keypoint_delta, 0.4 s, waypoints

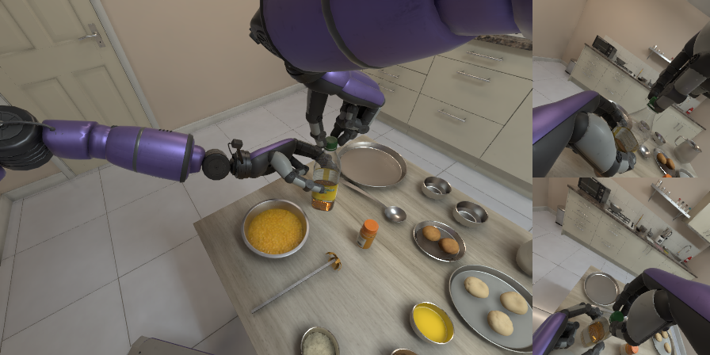R 147 393 520, -1 100 2, 92 0 40, 26, tips 26 53 218, 41 104 219, 11 106 218, -18 76 98, -39 73 89. L 139 548 525, 83 34 -43, -46 0 -89, 68, tips 26 -33 217, 41 -128 219, 10 -127 219, -18 -75 98, -39 -73 89. Camera 679, -5 72 70, 100 7 0

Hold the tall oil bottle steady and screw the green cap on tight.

R500503502512500515490500474t503525493i498488496m499489496r500501500l501499500 L501500500506500512493500486t502478497i499512498m500510497r500499500l501500501
